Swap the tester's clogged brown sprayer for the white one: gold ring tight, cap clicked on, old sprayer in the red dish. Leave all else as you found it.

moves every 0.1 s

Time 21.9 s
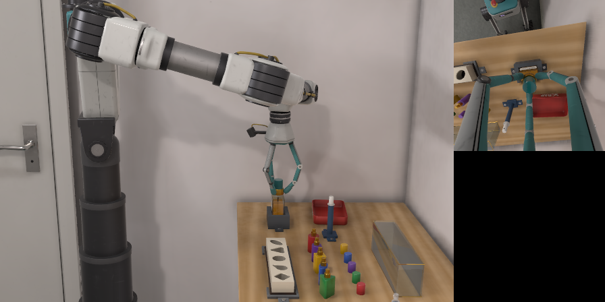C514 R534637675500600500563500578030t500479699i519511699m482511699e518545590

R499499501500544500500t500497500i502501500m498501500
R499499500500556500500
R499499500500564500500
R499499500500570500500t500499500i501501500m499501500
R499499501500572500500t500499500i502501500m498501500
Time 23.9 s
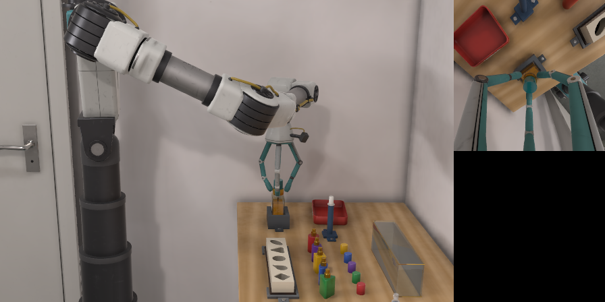C514 R534637675499600500404499471040t500474699i522513699m477513700e511561589

R499499500500574499500
R499499500500574500500
R499499501500573500500
R499499501500573500500e489519504
R499499501500573500500
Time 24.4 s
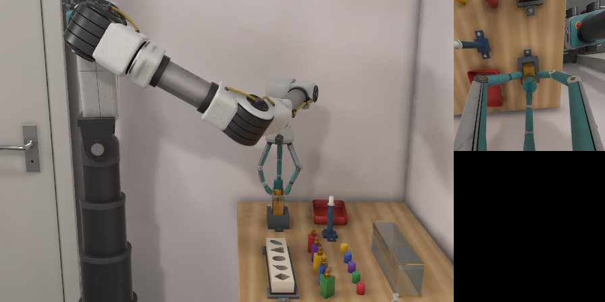C514 R534637675500600500424500565040t500474699i522513699m477513700e508567590

R498499501500568500500
R499499501500560500500
R499499501499548500500
R499500501499536500500
R499499501499523500500
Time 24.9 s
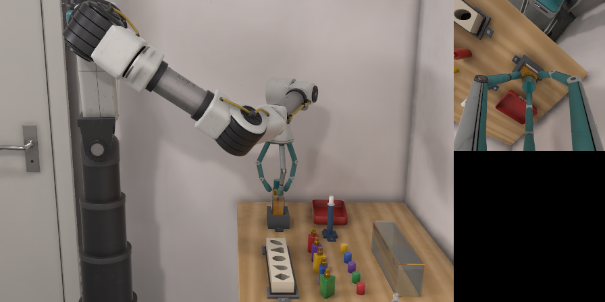C514 R534637675500600500491500600040t500474699i522513699m477513700e504572591

R499499500
hold
hold
hold
hold
R499499501500499500500t500504501i496498501m505498500
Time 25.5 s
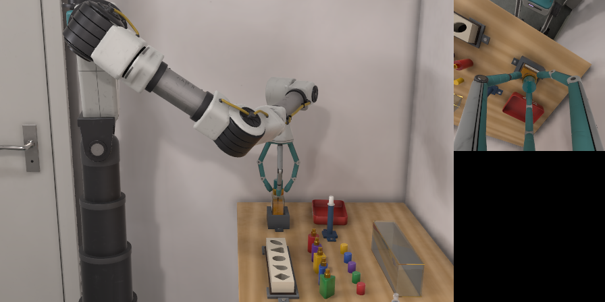C514 R534637675500600500502500600040t500474699i522513699m477513700e504573592

hold
R499499501500498500500t500504500i496498500m505498500
R499499501500496500500t500503499i496498499m503498499
R499499501500490500500t500509497i489494496m510494496
R499499501500482500500t500515495i481489493m518489493
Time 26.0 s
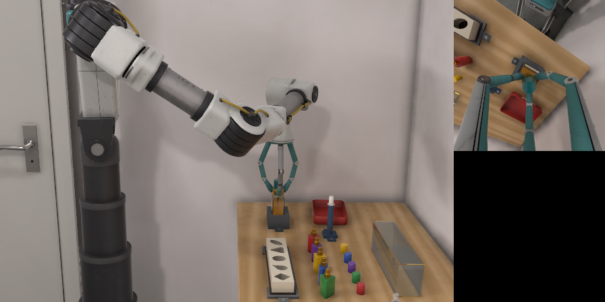C514 R534637675499600500495500600027t500479699i517510699m483509699e504573592

R499499501500469499500t500519494i478486491m523487491
R499498501500457499500m523488492
R499498501500444500500t500517495
R499498501500436500500m522489492
R499499501500430500500
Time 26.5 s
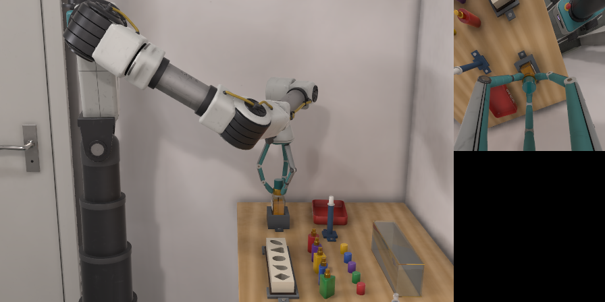C514 R534637675500600500435500576026t500480698i516510699m484509699e507568591

R499499501500428500500
R499498501500427500500
R499499501500426500500
R499499501500426500500
R499499501500426500500
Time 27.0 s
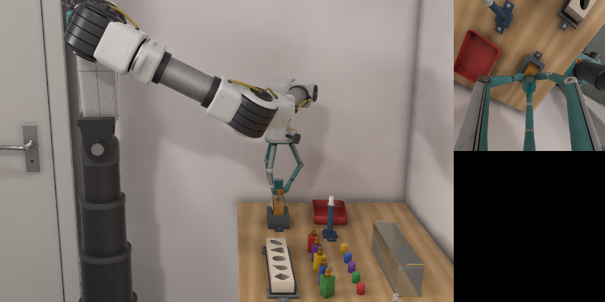C514 R534637675500600500401500487026t500480698i516510699m484510699e511561589

R499499501500426500500e506488498
R499499501500426500500
R499499501500426500500
R499499501500426500500
R499499501500426500500
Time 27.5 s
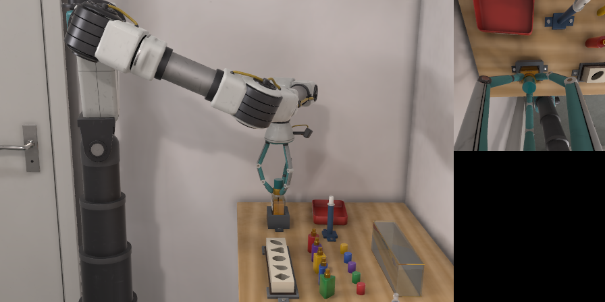C514 R534637675500600500457500410026t500481698i516510699m484510699e513556589

R499499501500426500500
R499499501500426500500
R499499501500426500500i479485491m522488491
R499499501500426500500
R499499501500426500500
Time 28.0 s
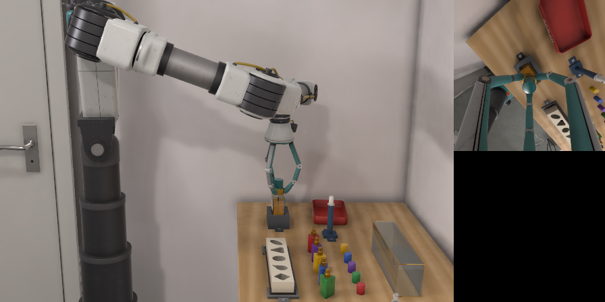C514 R534637675500600500553500415026t500481698i516510699m484510699e516551589

R499499501500426500500
R499499501500426500500
R499499501500426501500e502494500
R499499501500426501500
R498499501500426500500
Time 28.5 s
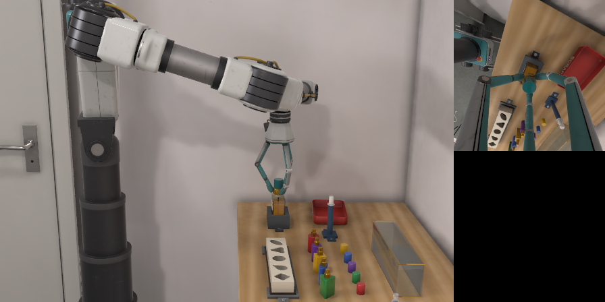C514 R534637675500600500600500499026t500481698i516510699m484510699e517547590

R498499501500427500500
R498499501500432500500
R499499501500440500500
R499499501500452500500
R499498501500464500500
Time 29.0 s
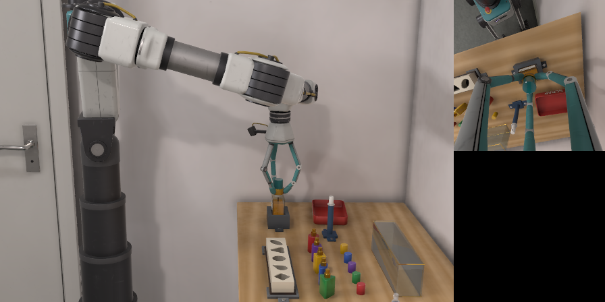C514 R534637675500600500568500573026t500480698i517509699m484510699e518544590

R499495501500477500500
R499491501
R499486501
R499483501
R499484501
